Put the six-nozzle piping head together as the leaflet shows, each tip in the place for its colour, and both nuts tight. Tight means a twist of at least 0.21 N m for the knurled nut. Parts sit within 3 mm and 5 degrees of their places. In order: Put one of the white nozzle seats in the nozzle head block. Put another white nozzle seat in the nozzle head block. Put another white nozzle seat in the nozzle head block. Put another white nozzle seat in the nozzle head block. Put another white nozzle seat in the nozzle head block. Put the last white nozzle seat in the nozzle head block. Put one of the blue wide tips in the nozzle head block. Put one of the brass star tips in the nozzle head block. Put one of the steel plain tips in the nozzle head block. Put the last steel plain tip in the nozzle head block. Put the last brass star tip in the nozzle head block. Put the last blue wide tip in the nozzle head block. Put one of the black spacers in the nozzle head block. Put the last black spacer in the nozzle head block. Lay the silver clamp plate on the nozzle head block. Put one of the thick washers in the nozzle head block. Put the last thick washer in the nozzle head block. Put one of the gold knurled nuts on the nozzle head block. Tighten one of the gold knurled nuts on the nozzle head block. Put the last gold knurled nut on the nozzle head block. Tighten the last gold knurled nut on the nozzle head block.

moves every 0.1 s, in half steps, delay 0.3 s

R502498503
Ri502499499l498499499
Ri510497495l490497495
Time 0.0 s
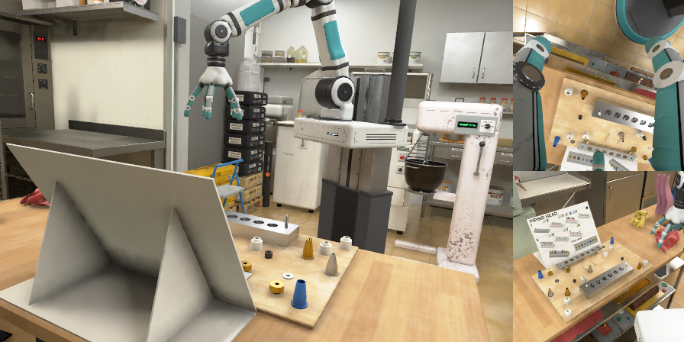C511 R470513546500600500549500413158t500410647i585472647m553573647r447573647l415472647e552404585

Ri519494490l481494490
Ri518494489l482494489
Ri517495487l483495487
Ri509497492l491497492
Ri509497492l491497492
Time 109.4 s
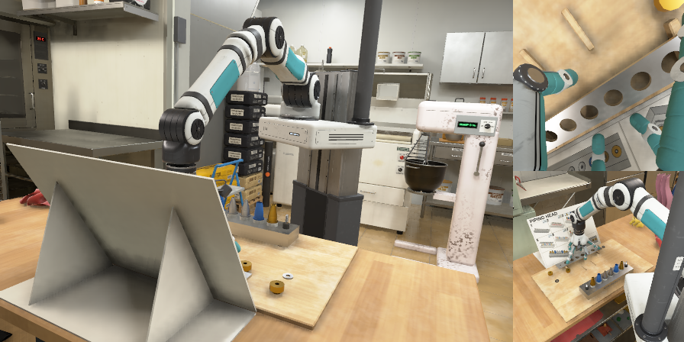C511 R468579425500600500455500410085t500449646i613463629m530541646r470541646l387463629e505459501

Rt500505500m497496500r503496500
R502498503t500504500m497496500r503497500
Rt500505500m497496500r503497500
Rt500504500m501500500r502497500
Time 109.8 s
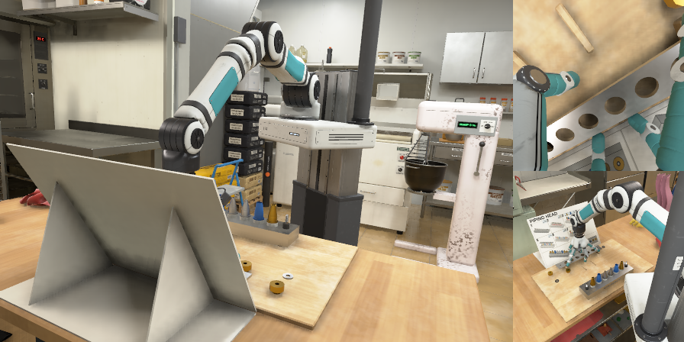C511 R468583424500600500455500410078t500453646i613463629m528538646r472538646l387463629e505462501

Rt500504500m501501500r499501500
Rt500504500
Rt500504500r499501500
Rt500504500
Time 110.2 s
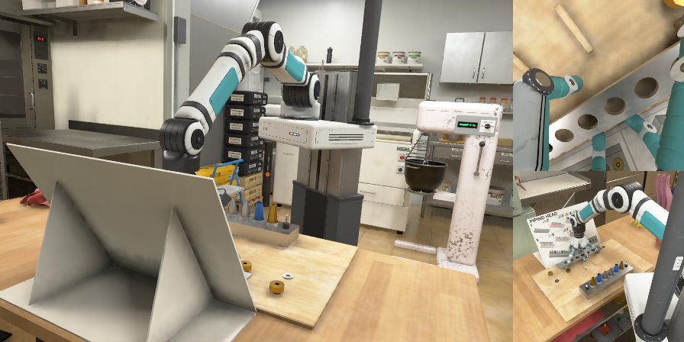C511 R468583424500600500455500410070t500458646i613463629m525536647r475536646l387463629e505462501

Rt500504500
Rt500504500
Rt500504500
Rt500504500
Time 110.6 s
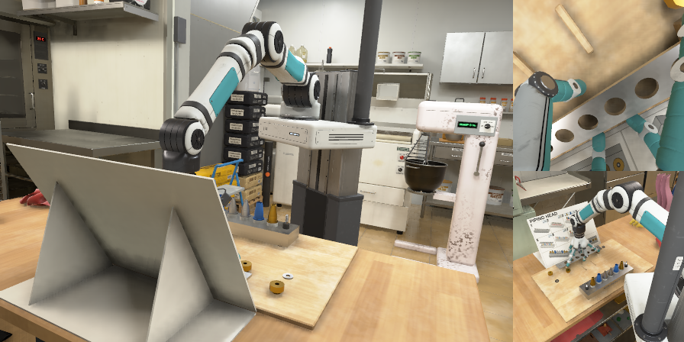C511 R468583424500600500455500410069t500464646i613463629m526537647r474537646l387463629e505462501

Rt500504500
Rt500504500
Rt500504500
Rt500504500
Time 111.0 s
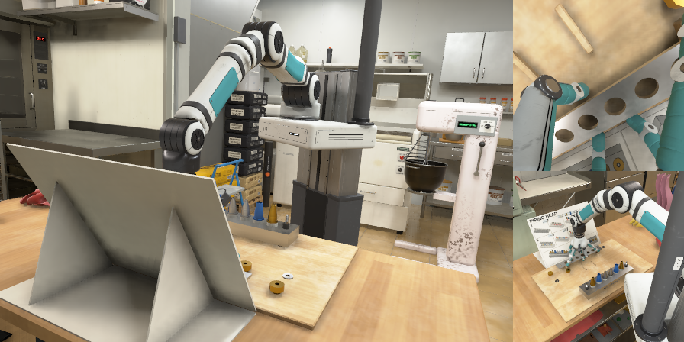C511 R468583424500600500455500410065t500469646i613463629m526537647r474537646l387463629e505462501

Rt500504500
Rt500504500
Rt500502499m498497500r501497500
Rt500508496i496501504m495492498r505492498l502501502
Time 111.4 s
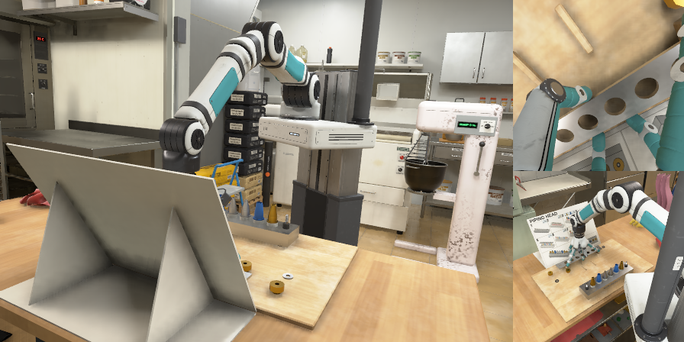C511 R468583424500600500455500410062t500474646i613463629m526537647r474537646l387463629e505462501

Rt500514492i494502505m492488496r508488496l506502505
Rt500515492i494502505m492488496r508488496l507503506
Rt500515492i494502505m493488496l506502505
Rt500515493i494502505m494487497r506488497l506502505
R500492503i494502505r505488497l506502505
R500488503i494502504l506502504
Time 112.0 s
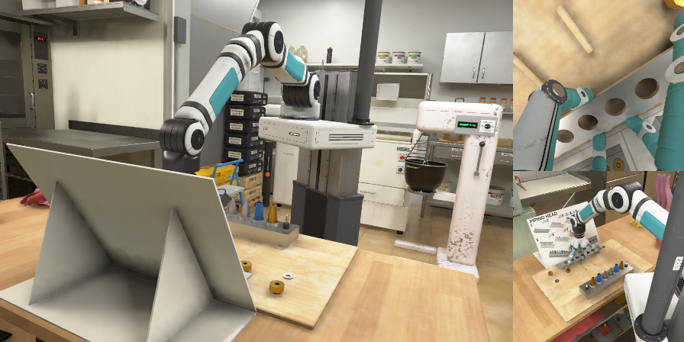C511 R468583425500600500455500410056t500476645i607465634m524535646r476535646l393465634e505462501

R500482503i494502504m495487496
R501478502
R502482503i495501503m496487496r504488497l504501502
R502488503r503488497l505502503
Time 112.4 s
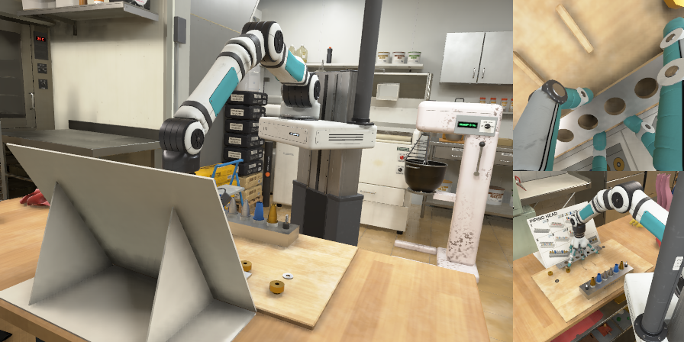C511 R468582425500600500455500410055t500476646i601467639m523535646r477535646l399467639e505462501

hold
Rt500516492m496487496l505501502
R501492504
R509482518i499501500m497487496r503487497l503501501
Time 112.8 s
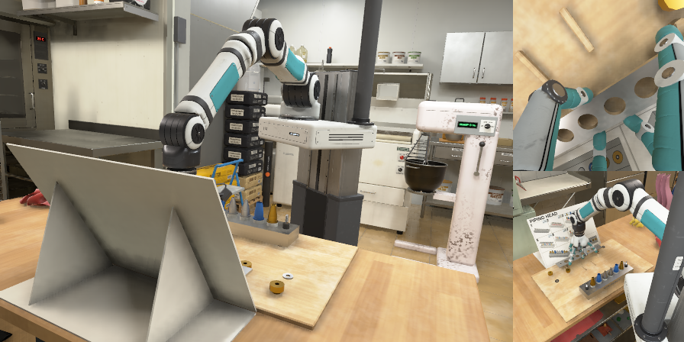C511 R468580425500600500455500410055t500476646i595469643m523534646r477534646l404469642e505460501

R519470538
R529460563i498501501m497486496r502487497l502501501
R539458583i497501501m498486496
R545460591
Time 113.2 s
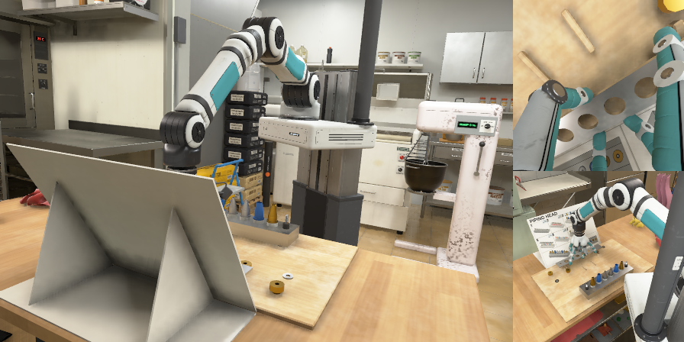C511 R469579426500600500455500410055t500476646i593469643m523534646r477534646l409470644e506458502

R547462593
R547464593
R546466595
R547468597
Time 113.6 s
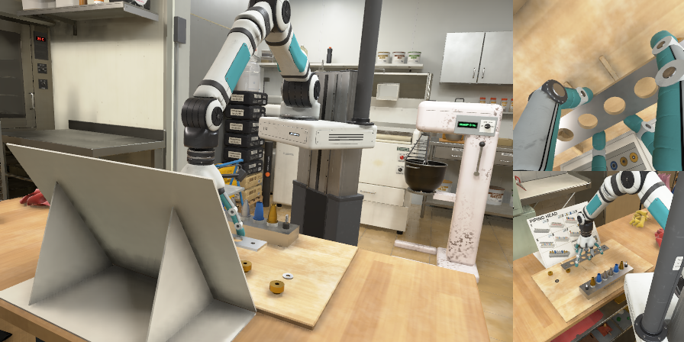C511 R477571442500600499455499410055t500475646i590471645m524534646r476534646l411471645e510439510

R546470595
R545474594t500516492i499500501m498486496r501486496
R543480588
R532496563
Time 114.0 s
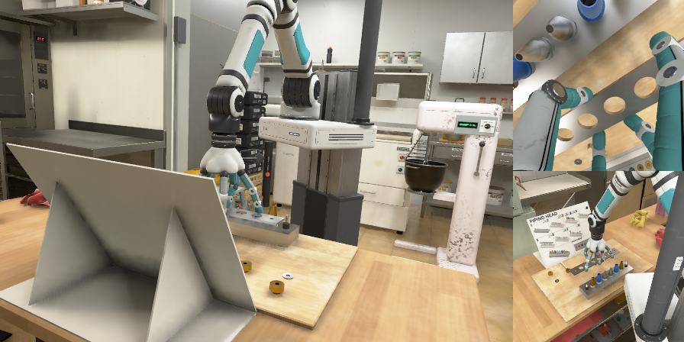C511 R487565462500600499455499410055t500475646i590471645m524534646r476534646l411471645e516424522

R519512538
R508522517
R502522506m499486496r501487497
R501512502
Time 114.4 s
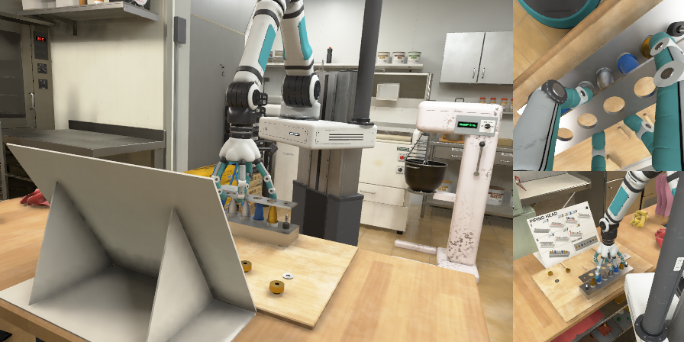C511 R495562480500600499455499410055t500475646i589471645m524533646r476533646l411471645e521415532

hold
hold
hold
R500496503502500499500m500485497
